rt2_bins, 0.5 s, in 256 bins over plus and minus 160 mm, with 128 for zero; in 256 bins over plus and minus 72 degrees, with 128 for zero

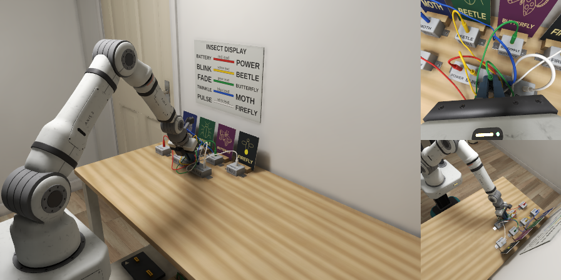R 709 198 868, 52 16 -84, 30 -95 1, 9. Base. Camera -136 -766 1465, 65 66 -37, 71 -71 -1

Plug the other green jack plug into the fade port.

0 128 128 127 128 127 128 204 128 128 128
